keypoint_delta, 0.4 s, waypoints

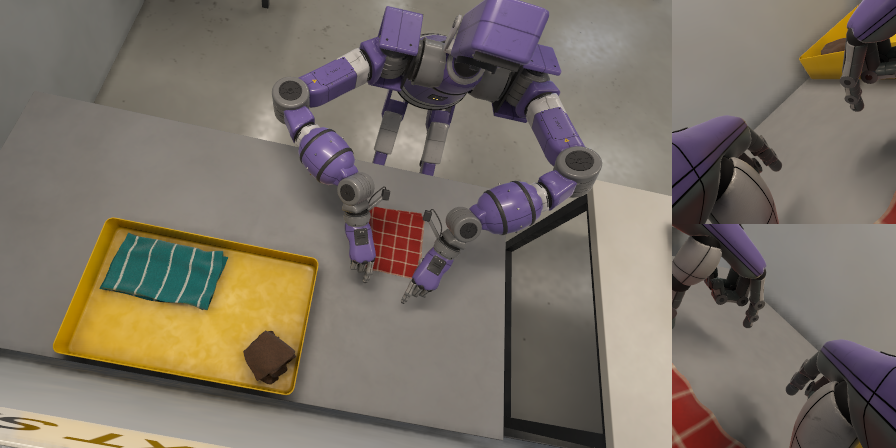R 189 1016 287, 4 98 -18, 17 -18 -97, 57, tips 15 -3 124, 15 96 125, 6 43 74, -10 40 66. L 324 1016 229, -10 98 -16, 50 19 85, 58, tips 15 3 124, 15 -96 125, 7 -44 74, -10 -41 66. Base. Camera 1882, 11 93 36, 99 -12 0

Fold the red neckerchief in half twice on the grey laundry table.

R497515486499499498499498498t500500500m500500499r500500500 L492507503500501498501500498t500501500m500500500 B500500500
